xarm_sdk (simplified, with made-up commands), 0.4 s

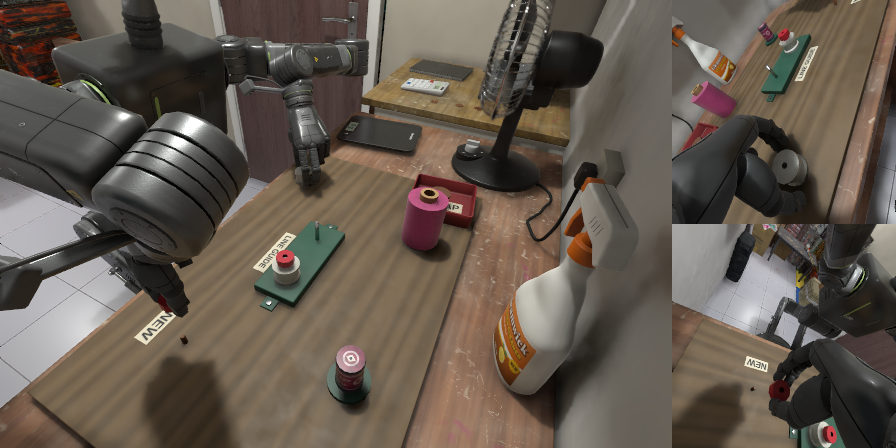R 467 -372 136, 0 0 -100, -95 30 0, 20, tips 15 29 125, 25 63 125, 7 64 125, -10 43 56, -22 41 51. L 378 59 41, 0 0 -100, -76 65 0, 63, tips 15 -8 124, 24 -86 125, 6 -86 125, -10 -40 66, -22 -39 59. Base. Camera 742 -508 459, -34 68 -65, 89 46 2
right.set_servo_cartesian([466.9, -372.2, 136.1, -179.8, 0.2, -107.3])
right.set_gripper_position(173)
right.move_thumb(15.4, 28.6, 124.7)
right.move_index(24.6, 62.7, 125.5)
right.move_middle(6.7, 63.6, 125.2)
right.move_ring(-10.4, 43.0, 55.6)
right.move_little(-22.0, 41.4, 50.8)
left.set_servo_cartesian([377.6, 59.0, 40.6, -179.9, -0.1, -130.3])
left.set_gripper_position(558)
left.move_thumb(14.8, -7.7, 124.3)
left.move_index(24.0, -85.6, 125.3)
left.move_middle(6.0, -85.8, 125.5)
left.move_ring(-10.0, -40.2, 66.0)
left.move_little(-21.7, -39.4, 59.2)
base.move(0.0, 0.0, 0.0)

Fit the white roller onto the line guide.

right.set_servo_cartesian([466.8, -372.1, 136.2, -179.8, 0.3, -107.3])
right.set_gripper_position(36)
right.move_thumb(17.7, 45.7, 119.7)
right.move_index(21.8, 52.7, 122.3)
right.move_middle(6.6, 57.3, 122.9)
right.move_ring(-10.2, 42.4, 55.7)
right.move_little(-21.5, 41.4, 50.8)
left.set_servo_cartesian([377.9, 59.4, 35.2, -179.9, -0.1, -130.2])
left.set_gripper_position(518)
left.move_thumb(14.8, -11.7, 124.3)
left.move_index(24.0, -82.6, 125.3)
left.move_middle(6.0, -82.9, 125.5)
left.move_ring(-10.0, -40.2, 66.1)
left.move_little(-21.5, -39.6, 58.5)
base.move(-0.1, -0.1, 0.0)
